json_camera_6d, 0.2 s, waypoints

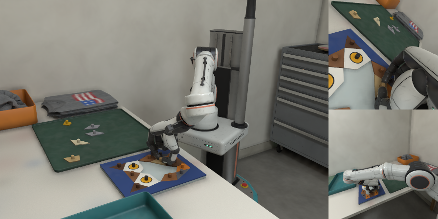R -9 184 1131, -4 92 39, -68 -31 67, 1, tips 24 50 154, 26 83 157, 9 63 92, -14 59 82, -31 59 74. Base. Camera 575, 1 -94 -35
{"arm": {"position": [-0.009, 0.184, 1.131], "rotation": [-0.735, 0.234, -0.637, -0.677, -0.314, 0.666], "gripper": 0.001, "thumb": [0.024, 0.050, 0.154], "index": [0.026, 0.083, 0.157], "middle": [0.009, 0.063, 0.092], "ring": [-0.014, 0.059, 0.082], "little": [-0.031, 0.059, 0.074]}, "base": [0.000, 0.000, 0.000]}

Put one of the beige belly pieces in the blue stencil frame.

{"arm": {"position": [-0.009, 0.181, 1.130], "rotation": [-0.735, 0.233, -0.637, -0.677, -0.313, 0.666], "gripper": 0.005, "thumb": [0.024, 0.048, 0.154], "index": [0.025, 0.085, 0.157], "middle": [0.009, 0.063, 0.092], "ring": [-0.014, 0.059, 0.081], "little": [-0.030, 0.059, 0.074]}, "base": [0.000, 0.000, 0.000]}
